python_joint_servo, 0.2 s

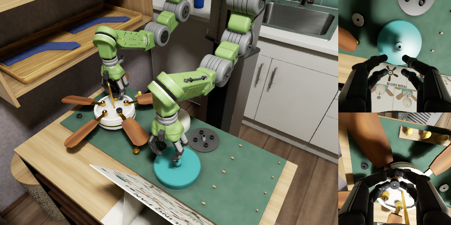R joints -17 -1 59 58 112 157 11, 513 -64 109, 0 0 -100, -48 88 0, 0, tips 19 -9 143, 18 5 141, -18 17 146, -18 -18 146. L joints 18 6 61 50 111 158 33, 535 348 139, 0 0 -100, -50 87 0, 31, tips 19 23 146, 18 -24 147, -18 -23 146, -18 24 147. Torso joints 740. Base. Camera 812 760 786, -41 -59 -69, -81 59 -3
right.servo_j([-0.300, -0.013, 1.024, 1.018, 1.961, 2.734, 0.189])
right.gripper.move(0.000)
right.move_thumb(0.019, -0.009, 0.143)
right.move_index(0.018, 0.005, 0.141)
right.move_middle(-0.018, 0.017, 0.146)
right.move_ring(-0.018, -0.018, 0.146)
left.servo_j([0.320, 0.108, 1.063, 0.867, 1.934, 2.764, 0.568])
left.gripper.move(0.031)
left.move_thumb(0.019, 0.023, 0.146)
left.move_index(0.018, -0.024, 0.147)
left.move_middle(-0.018, -0.023, 0.146)
left.move_ring(-0.018, 0.024, 0.147)
torso.move(0.740)
base.move(0.000, 0.000, 0.000)

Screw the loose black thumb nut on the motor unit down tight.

right.servo_j([-0.319, 0.034, 0.917, 1.111, 1.862, 2.844, 0.605])
right.gripper.move(0.020)
right.move_thumb(0.019, -0.018, 0.145)
right.move_index(0.018, 0.018, 0.145)
right.move_middle(-0.018, 0.015, 0.145)
right.move_ring(-0.018, -0.016, 0.145)
left.servo_j([0.320, 0.109, 1.061, 0.867, 1.935, 2.763, 0.569])
left.move_index(0.018, -0.023, 0.147)
left.move_ring(-0.018, 0.024, 0.146)
